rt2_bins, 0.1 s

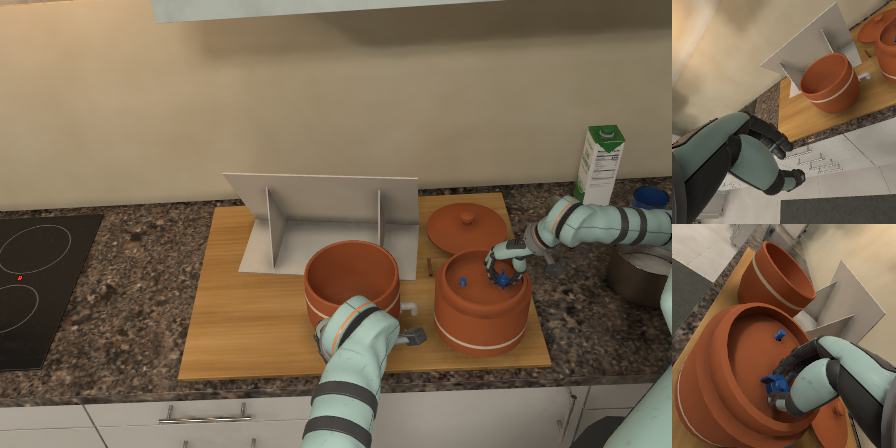R 436 -226 152, 0 0 -100, 94 35 0, 18, tips 9 25 104, 19 54 105, 3 56 106. L 404 231 346, 0 0 -100, -97 25 0, 25, tips 13 -21 104, 18 -59 106, 3 -58 105. Base. Camera -58 589 1127, 58 -47 -66, -68 -73 -7

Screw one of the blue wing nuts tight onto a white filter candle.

0 128 128 128 128 128 128 244 124 120 131 129 133 130 128 132 130 128 128 128 128 128 128 176 128 128 128 128 128 128 128 128 128 128 128 128
